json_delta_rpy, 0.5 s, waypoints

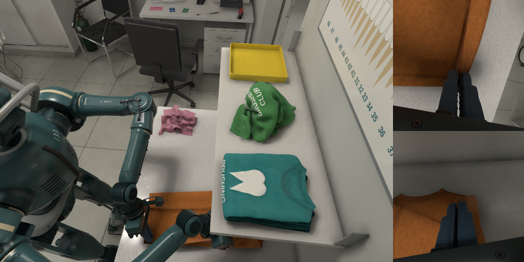R 719 -130 1012, 81 9 -58, 16 -99 6, 2. L 407 -150 957, 28 -35 -89, 4 -93 38, 5. Base. Camera 583 -357 1813, -4 62 -78, 100 6 0

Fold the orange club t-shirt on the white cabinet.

{"right": {"position": {"x": -7.0, "y": 86.9, "z": -11.4}, "rotation": {"roll": -2.2, "pitch": -0.1, "yaw": 2.7}, "grip": 0.00}, "left": {"position": {"x": -1.9, "y": 24.6, "z": -3.1}, "rotation": {"roll": -10.8, "pitch": -0.3, "yaw": 1.1}, "grip": 0.00}}
